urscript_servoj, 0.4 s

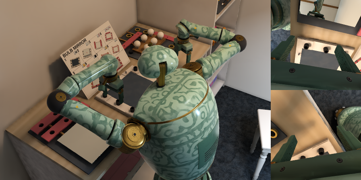R joints 90 111 -60 130 -116 120 87, 319 -466 920, 0 1 -100, -95 30 1, 90. L joints 137 25 -90 120 153 -105 39, 384 58 987, 0 0 -100, 100 2 0, 90. Torso joints 170. Base. Camera -413 806 2029, 48 -55 -68, -78 -62 -5
servoj([1.5703, 1.9442, -1.0422, 2.2625, -2.0330, 2.0919, 1.5258]) # right
rq_move(46) # right
servoj([2.3964, 0.4408, -1.5756, 2.1014, 2.6719, -1.8372, 0.6764]) # left
rq_move(46) # left
set_torso([0.170])
set_base([0.000, 0.000, 0.0000])

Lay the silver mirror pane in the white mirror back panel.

servoj([1.4697, 1.5534, -0.8933, 2.3425, -2.1402, 2.2073, 1.1107]) # right
servoj([2.3224, 0.6525, -1.6130, 2.2003, 2.5976, -1.8780, 0.5862]) # left
set_base([0.000, 0.000, 0.0001])
